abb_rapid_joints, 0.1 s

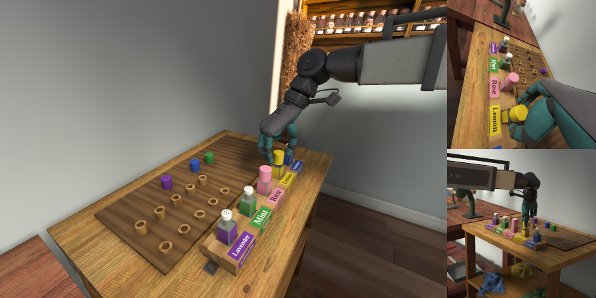R joints 13 83 74 26 -69 -66, 628 -60 98, -11 -11 -99, 68 71 -15, 42, tips 15 19 122, 24 76 123, 6 76 123, -9 31 78, -18 32 70. Torso joints 684. Camera 498 428 367, 47 -75 -46, -85 -52 -2
MoveAbsJ [13.4,82.6,74.4,25.8,-69.5,-66.0], vmax, fine, tool0;
g_MoveTo 42.1;
Set_thumb [14.9,18.7,122.0];
Set_index [24.0,75.7,123.2];
Set_middle [6.2,76.0,122.6];
Set_ring [-8.5,31.4,78.1];
Set_little [-18.3,32.0,70.1];
Set_torso [684.0];

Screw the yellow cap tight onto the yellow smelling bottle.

MoveAbsJ [13.8,83.0,113.6,28.8,-83.1,-91.6], vmax, fine, tool0;
g_MoveTo 42.5;
Set_thumb [14.9,18.5,121.6];
Set_index [24.0,75.5,123.2];
Set_middle [6.2,76.2,122.6];
Set_ring [-8.7,30.8,77.1];
Set_little [-18.1,32.4,69.8];
